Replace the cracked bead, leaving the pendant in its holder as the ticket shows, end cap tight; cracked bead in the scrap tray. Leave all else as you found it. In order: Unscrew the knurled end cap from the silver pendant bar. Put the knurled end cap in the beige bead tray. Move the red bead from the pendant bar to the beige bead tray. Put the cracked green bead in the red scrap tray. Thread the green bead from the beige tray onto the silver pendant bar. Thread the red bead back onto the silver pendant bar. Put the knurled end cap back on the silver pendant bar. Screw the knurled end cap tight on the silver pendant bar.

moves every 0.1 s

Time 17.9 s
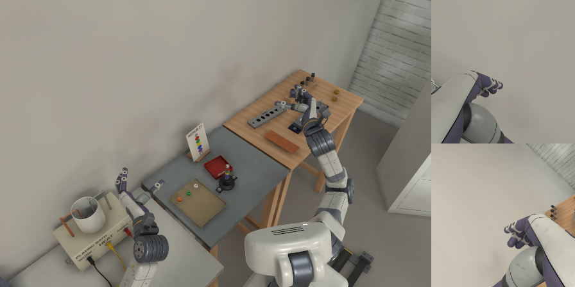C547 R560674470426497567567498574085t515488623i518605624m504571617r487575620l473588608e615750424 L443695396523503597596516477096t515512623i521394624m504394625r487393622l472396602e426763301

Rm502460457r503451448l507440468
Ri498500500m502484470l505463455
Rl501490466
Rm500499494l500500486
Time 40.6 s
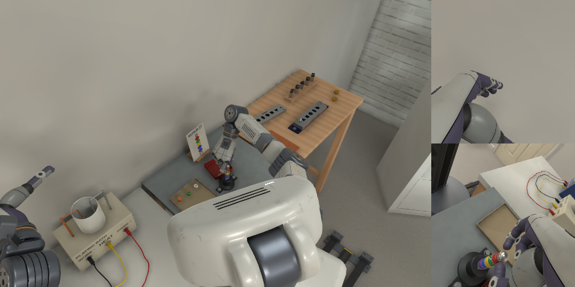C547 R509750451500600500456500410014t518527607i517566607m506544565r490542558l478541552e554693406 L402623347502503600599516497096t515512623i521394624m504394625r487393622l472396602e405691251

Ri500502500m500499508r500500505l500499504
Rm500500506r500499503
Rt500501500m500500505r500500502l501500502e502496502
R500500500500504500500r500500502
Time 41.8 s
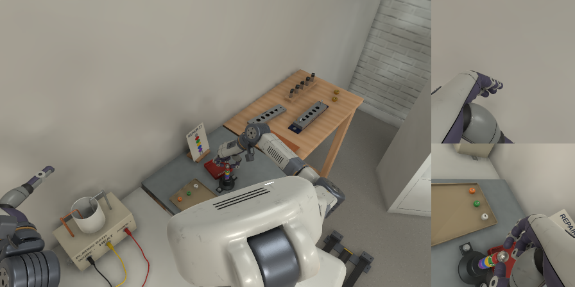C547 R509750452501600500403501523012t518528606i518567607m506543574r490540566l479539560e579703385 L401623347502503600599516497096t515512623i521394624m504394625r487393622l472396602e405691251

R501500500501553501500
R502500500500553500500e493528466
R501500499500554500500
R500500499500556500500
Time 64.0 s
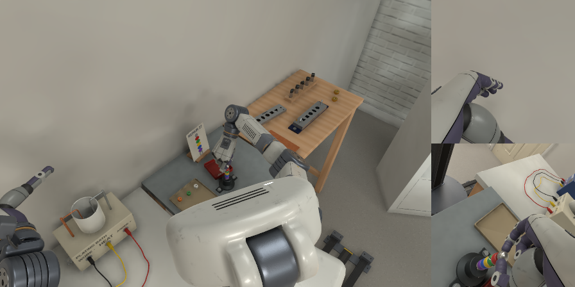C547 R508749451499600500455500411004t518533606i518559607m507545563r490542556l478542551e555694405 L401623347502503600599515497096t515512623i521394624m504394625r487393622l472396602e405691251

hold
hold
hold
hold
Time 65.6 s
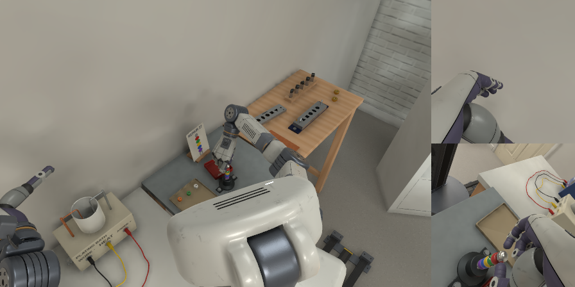C547 R509749451500600500455500411013t517527606i517566608m506544573r490541564l478540557e555693406 L402623347502503600599516497096t515512623i521394624m504394625r487393622l472396602e405691251

R500501500500542500500m500500501e536509482
R501500501500555500500l501500501
R502499501500558501500
R502499501500559501500
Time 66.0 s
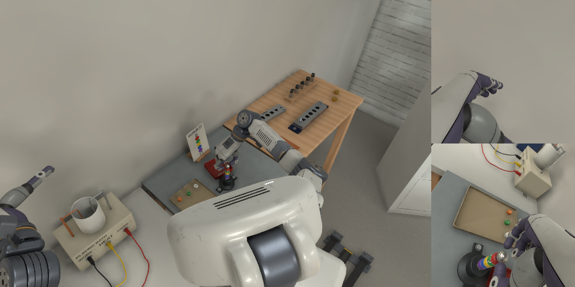C547 R509750451501600500410501457013t517528606i517567608m506544574r490540566l479540559e570697397 L402623347502503600599516497096t515512623i521394624m504394625r487393622l472396602e405691251

R502500501500559500500l500499501
R501500501500557500500e526521459
R501500500501554500500
R501500499501553500500e505525463
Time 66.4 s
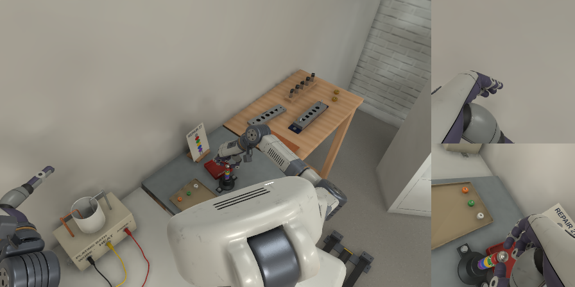C547 R509750452501600499405501532013t517528606i517567608m506544574r490540566l479539560e581705382 L402623347502503600599516497096t515512623i521394624m504394625r487393622l472396602e405691251

R501499500501553500500
R501500500500555500500
R500500500500556500500e465535472
R500501499500558500500
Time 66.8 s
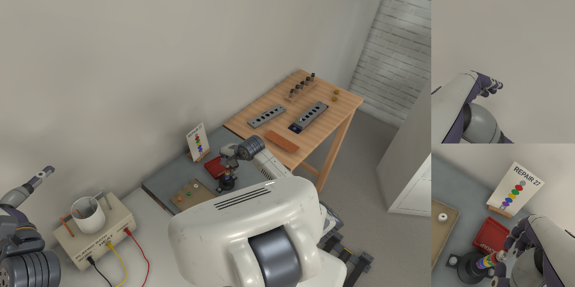C547 R510749452500600499451500587013t517528606i517567608m506544574r490540566l479539560e575716369 L402623347502503600599516497096t515512623i521394624m504394625r487393622l472396602e405691251

R499501499500559499500e435536478
R499501498500559499500
R498501497500558499500
R499500498499559499500
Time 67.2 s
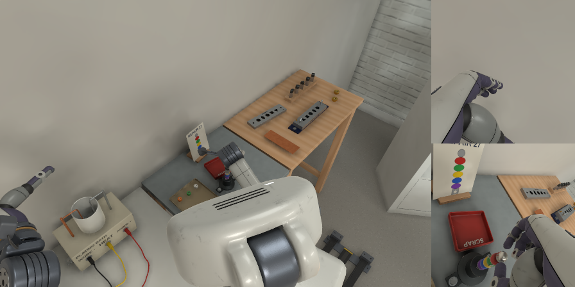C547 R511749451499600500528500596013t517528606i517567608m506544574r490540566l479539560e550728363 L402623347502503600599516497096t515512623i521394624m504394625r487393622l472396602e405691251

R498500498499559499500
R497500498499559499500e437492518
R497501498499558499500
R498500499499558499500
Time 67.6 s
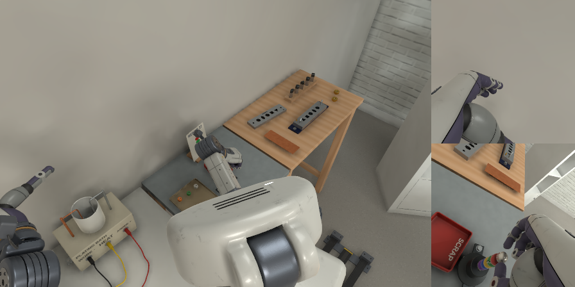C547 R511749451499600501588500547013t517528606i517567608m506544574r490540566l479539560e526726368 L402623347502503600599516497096t515512623i521394624m504394625r487393622l472396602e405691251

R498500499499558499500e435472524
R498499500499559499500e426460524
R495500498498555500500e430453524
R494500498498535500500e457465518
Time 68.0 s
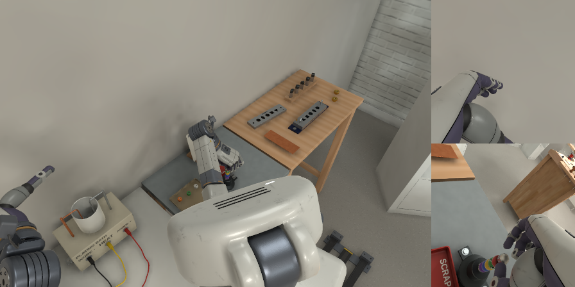C547 R511749451500600501596501471013t517528606i517567608m506544574r490540566l479539560e500712376 L402623347502503600599516497096t515512623i521394624m504394625r487393622l472396602e405691251

R496500498499515500500
hold
hold
hold
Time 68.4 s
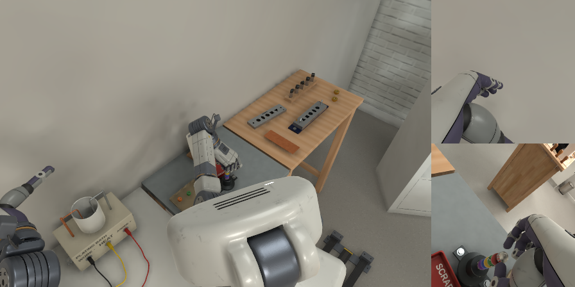C547 R510749450500600500591500459013t517528606i517567608m506544574r490540566l479539560e496709378 L402623347502503600599516497096t515512623i521394624m504394625r487393622l472396602e405691251

hold
Rt500505500i500495500
hold
Ri500495500
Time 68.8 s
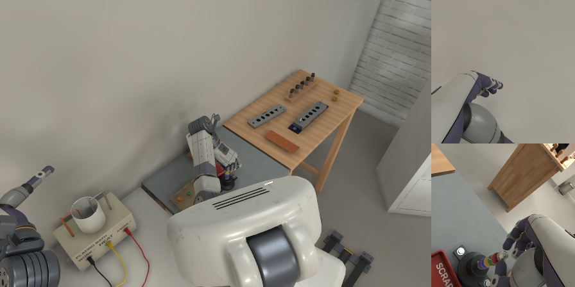C547 R509749450500600500591500459008t517531606i518563608m506544574r490540566l479539560e496709378 L401623347502503600599516497096t515512623i521394624m504394625r487393622l472396602e405691251

Ri500495500
Ri500495500
Rt500498499i500499499
Rt501501498i501498498m500500499r500500499l500501499
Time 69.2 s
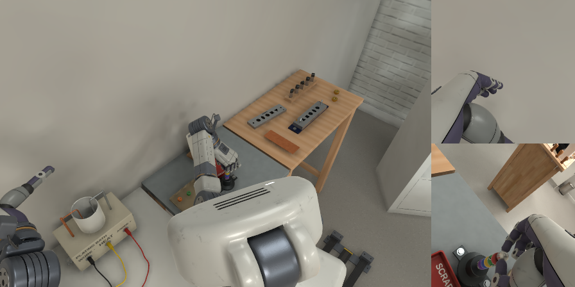C547 R510749450500600500591500459006t517531606i518560608m506544574r490540566l479539560e496709378 L402623347502503600599516497096t515512623i521394624m504394625r487393622l472396602e405691251

Rt501505497i501496497m500500497r500500497l501500497
R500499500i501495497l501500497
R500498500t500506498i501493497m500500497r500500497l501500497
R500498500500489500500i501493498m500500497r500500497l501500497e494502490
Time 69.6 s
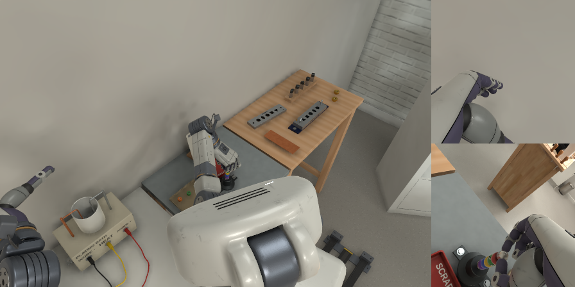C547 R510749450500600500591500459004t518533605i518559607m506544571r490540563l479539557e496709378 L402623347502503600599516497096t515512623i521394624m504394625r487393622l472396602e405691251

R500499500500468500500t500506498m500500497r500500497
R501500500500451500500m500500497r500500497l500500498e506527461
R502499500500444499500m500500497r500500497l500500498e523535459
R501499500500443500500
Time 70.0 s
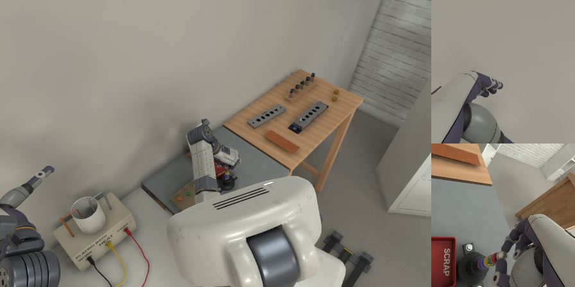C547 R510749450500600500599500513004t518533606i518559608m506544567r491540559l479539554e498717366 L401623347502503600599516497096t515512623i521394624m504394625r487393622l472396602e405691251

R501500501500442500500i501493496m500500497r499501498l500501498e540530466
R501500502500443500500e556528475
R501499502501443500500e584525491
R501500502500443500500m500501498r500501499l500501499e602516503
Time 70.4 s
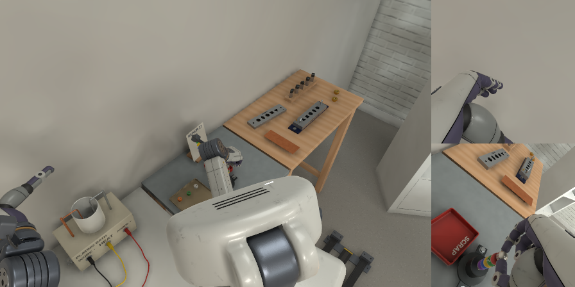C547 R510749451500600500569500573004t518533606i518559608m506544564r490541557l479540552e520728357 L401623347502503600599516497096t515512623i521394624m504394625r487393622l472396602e405691251

R501500501499443501500e593504507
R500501501499442501500
R499500501499442501500r500501499l500501500
R499500501500443501500
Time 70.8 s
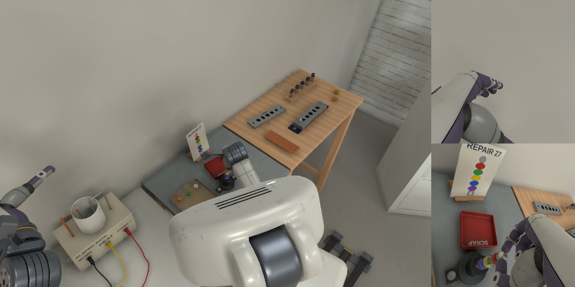C547 R510749451501600500487500599004t518533606i518559608m506545562r490542557l478541551e552728360 L402623347502503600599516497096t515512623i521394624m504394625r487393622l472396602e405691251

R500500502500443501500
R501500502499443501500
R501500502499444501500e536469535
R500500502499444501500
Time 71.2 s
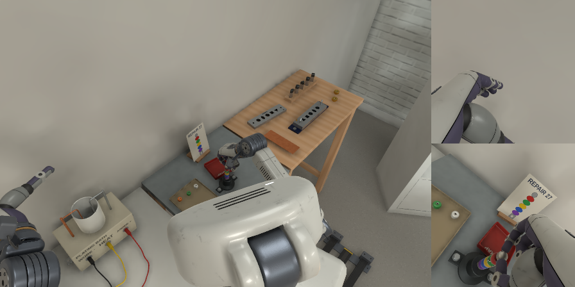C547 R509749451501600500421501561004t518533606i518559608m506545562r490542556l478542551e572717371 L402623347502503600599516497096t515512623i521394624m504394625r487393622l472396602e405691251

R499500502499443501500e507471541
R500500501499442500500
R500500501499443501500
R500500501499444500500
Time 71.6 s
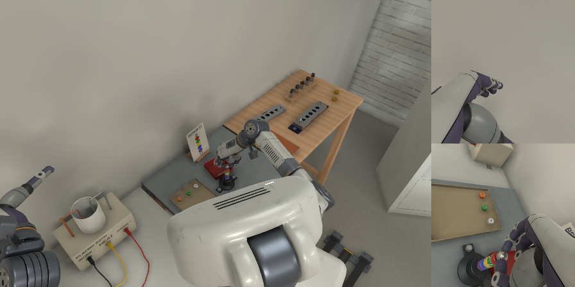C547 R509749451501600500401501488004t518533606i518559608m506545562r490542556l478542551e572706387 L402623347502503600599516497096t515512623i521394624m504394625r487393622l472396602e405691251

R500500501499443500500
R500500500499442500500
R500500500500443500500
R500499500500455500500
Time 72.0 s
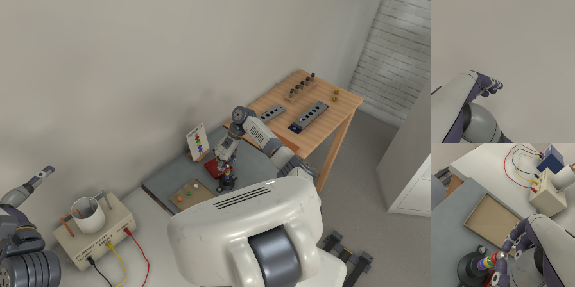C547 R509749451500600500437500422004t518533606i518559608m506545562r490542556l478542551e559696403 L402623347502503600599516497096t515512623i521394624m504394625r487393622l472396602e405691251

R500498500500475500500
R501497499
R501496499e504495503
Re505495503
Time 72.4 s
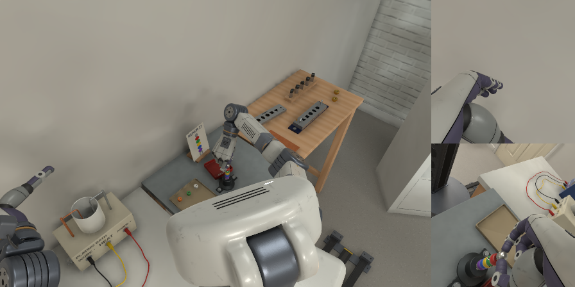C547 R509748451500600500456500410004t518533606i518559608m506545562r490542556l478542551e555693406 L402623347502503600599516497096t515512623i521394624m504394625r487393622l472396602e405691251

R500498501
hold
hold
hold
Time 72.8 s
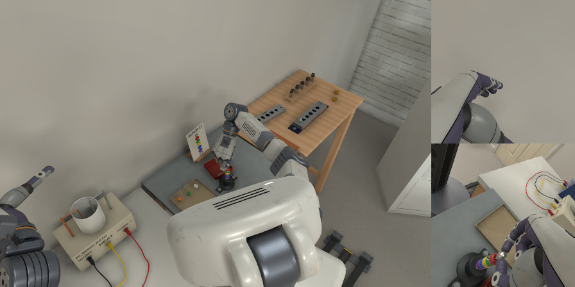C547 R509748451500600500456500410004t518533606i518559608m506545562r490542556l478542551e555692406 L401623347502503600599516497096t515512623i521394624m504394625r487393622l472396602e405691251

R500496499
R500492499500501500500e506494502
R497488498500507501500e513492501
R494487495500514501500e519495497
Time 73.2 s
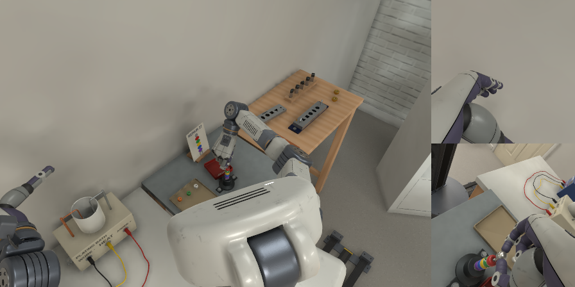C547 R508745451500600500453500412004t518533606i518559608m506545562r490542556l478542551e558690407 L402623347502503600599516497096t515512623i521394624m504394625r487393622l472396602e405691251

R487491489499523501500e523503490
R480497483499528500500
R476506480500532500500
R475512480500533500500
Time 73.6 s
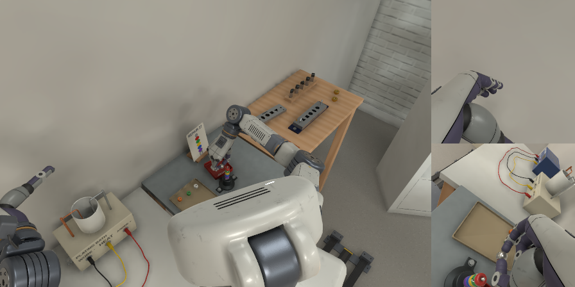C547 R501743445500600500425500433004t518533606i518559608m506545562r490542556l478542551e567693401 L402623347502503600599516497096t515512623i521394624m504394625r487393622l472396602e405691251

R477518482500533501500
R479522484500534501500
R482525486500534500500
R484527487500534500500
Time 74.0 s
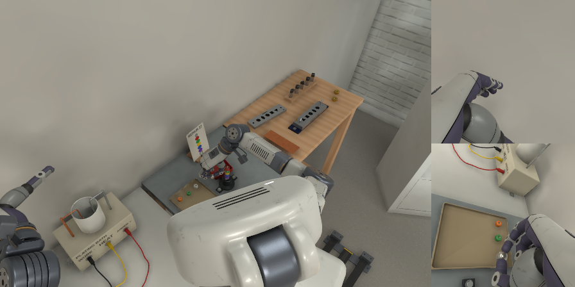C547 R493751439500600500404500473004t518533606i518559608m506545562r490542556l478542551e573701392 L402623347502503600599516497096t515512623i521394624m504394625r487393622l472396602e405691251

R487530489500533500500
R490531491500533501500
R493530494500531501500
R495527496500527500500e495523472
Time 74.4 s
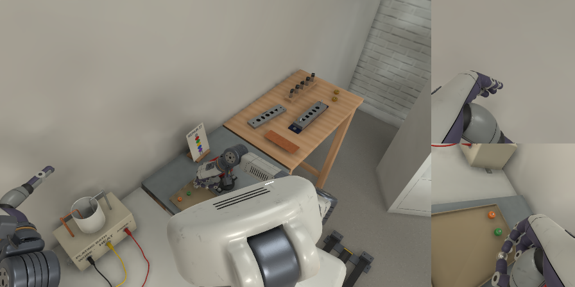C547 R489763435499600499402499518004t518533606i518559608m506545562r490542556l478542551e575710381 L402623347502503600599516497096t515512623i521394624m504394625r487393622l472396602e405691251

R497521498500521500500
R499515499500514500500
R500508500501507500500
hold
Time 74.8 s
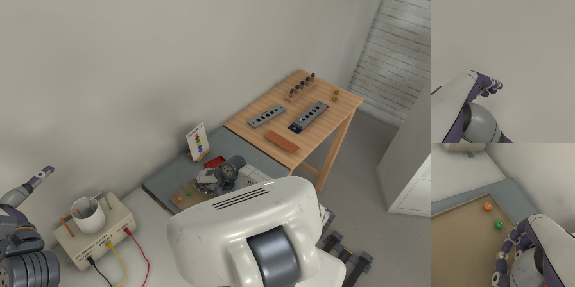C547 R488770435499600500408499538004t518533606i518559608m506545562r490542556l478542551e573715374 L401623347502503600599516497096t515512623i521394624m504394625r487393622l472396602e405691251

hold
hold
R501507500
R502515499
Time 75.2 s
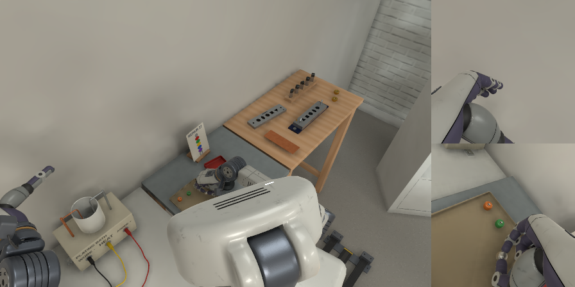C547 R488772434499600500408499538004t518533606i518559608m506545562r490542556l478542551e573716373 L402623347502503600599516497096t515512623i521394624m504394625r487393622l472396602e405691251

R502517499
R501513500
R500507500
hold
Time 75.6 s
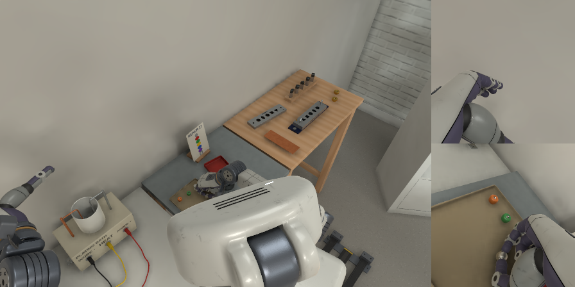C547 R489776434499600500408499538004t518533606i518559608m506545562r490542556l478542551e572717372 L402623347502503600599516497096t515512623i521394624m504394625r487393622l472396602e405691251

hold
R500500500
hold
Rt500503498i500497499
R500499500t500500499i500499500
Rt500497501i500502500
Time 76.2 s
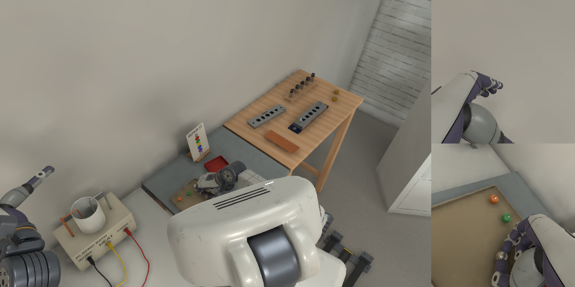C547 R489776434499600500408499538004t518533606i518559608m506545562r490542556l478542551e572717372 L402623347502503600599516497096t515512623i521394624m504394625r487393622l472396602e405691251

Rt500495502i500504500
Rt499493499i499509499m500499503r500499502l500499501
Rt500495499m500499507r500497503l500500503
Ri499504500m500498507r500499506l500499504
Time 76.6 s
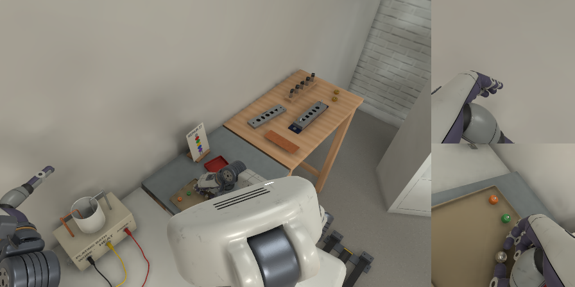C547 R489776434499600500408499538015t517526606i517567607m506544566r490541558l478541552e572717372 L402623347502503600599516497096t515512623i521394624m504394625r487393622l472396602e405691251

R500498500500501500500m500500506r500499504l501497504
R500491500499501500500m500500505r500500503l501498504
R500483500499503500500r500500502l501499504
R501477502496510501500m500500502r500500502
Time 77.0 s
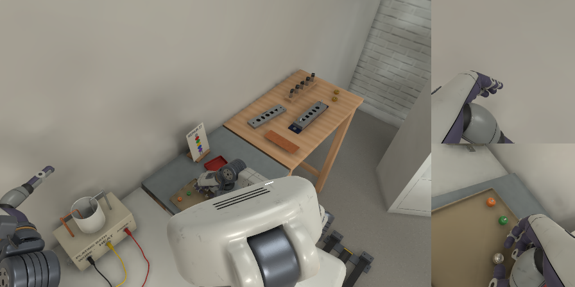C547 R489773434499600499408500540016t518525606i517568608m506543573r490540563l479539558e572716373 L402623347502503600599516497096t515512623i521394624m504394625r487393622l472396602e405691251

R503474502493519503500m500500501r500500502
R505470503491527505500r500500502
R508468504491531507500r500500502
R511467506491532508500
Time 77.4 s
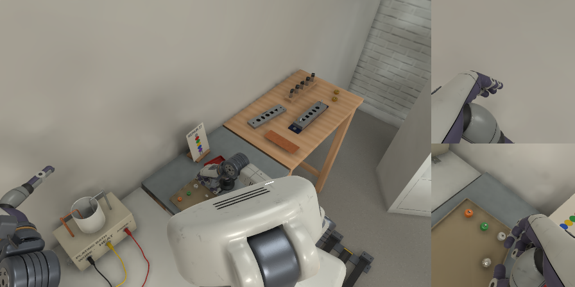C547 R490761435491599490426500567016t518525606i517568608m506543574r490540565l479539559e572719368 L402623347502503600599516497096t515512623i521394624m504394625r487393622l472396602e405691251

R515469507492532509500
R519471509493532510500e490513476
R522474510494533511500
R525477512496533512500
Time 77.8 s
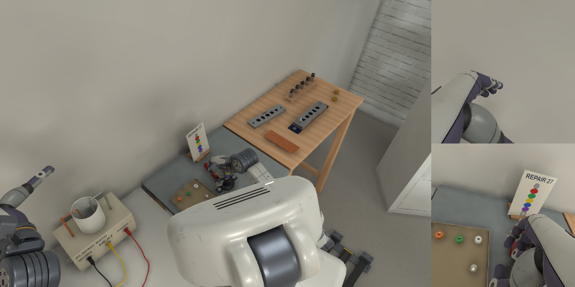C547 R496749438473595488462500592016t518525606i517568608m506543574r490540566l479539559e569723359 L402623347502503600599516497096t515512623i521394624m504394625r487393622l472396602e405691251

R527481513497533512500
R529486514498532512500
R530490515499532512500
R528496514501530511500e491506480
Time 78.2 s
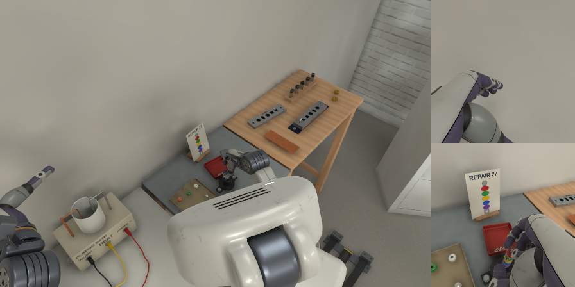C547 R507743444455589502505501600016t518525606i517568608m506543574r490540566l479539559e563728349 L402623347502503600599516497096t515512623i521394624m504394625r487393622l472396602e405691251

R524500513502527509500e501502486
R517504510502520507500e508499492
R509506508502514505500e505499495
R503506504501507502500e503499498
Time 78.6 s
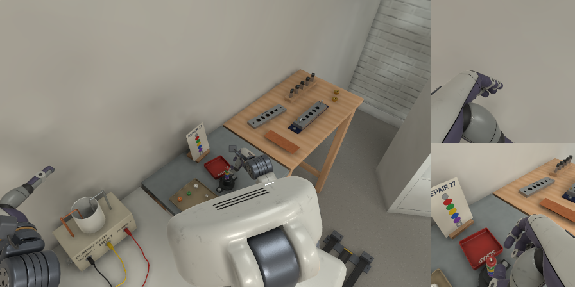C547 R514744449448583518534501594016t518525606i517568608m506543574r490540566l479539559e564728344 L402623347502503600599516497096t515512623i521394624m504394625r487393622l472396602e405691251

Re501499499
hold
R500500500500500500500
hold
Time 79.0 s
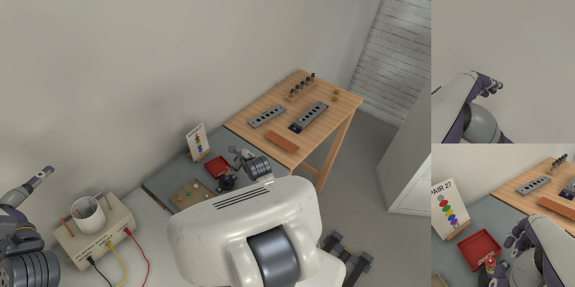C547 R514744450448583520536500593016t518525606i517568608m506543574r490540566l479539559e564728344 L402623347502503600599516497096t515512623i521394624m504394625r487393622l472396602e405691251

R498503501
R494509503e499501501
R490515504501500501500e504499504
R489517504e505498505
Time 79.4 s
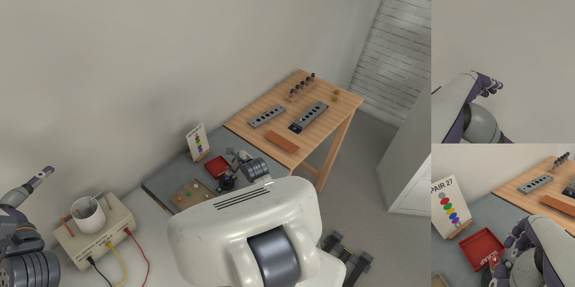C547 R512748451448583520536500593016t518525606i517568608m506543574r490540566l479539559e564728345 L401623347502503600599516497096t515512623i521394624m504394625r487393622l472396602e405691251

R491516504e500500503
R492513503e495501502
R494509502
hold
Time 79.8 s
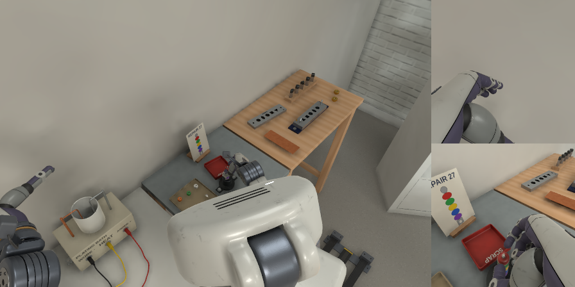C547 R509753452447582521536500593016t518525606i517568608m506543574r490540566l479539559e564728346 L402623347502503600599516497096t515512623i521394624m504394625r487393622l472396602e405691251

hold
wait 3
Rt500505500i501495500
hold
Ri501495500
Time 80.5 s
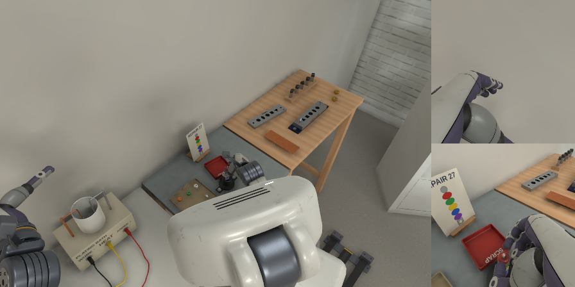C547 R509753452447583521536500593010t518529606i518565608m506543574r490540566l479539559e563728346 L402623347502503600599516497096t515512623i521394624m504394625r487393622l472396602e405691251

Rt500502500i500495500
Ri500495500
Rt500502500i500495500
Rt500499500i500499499
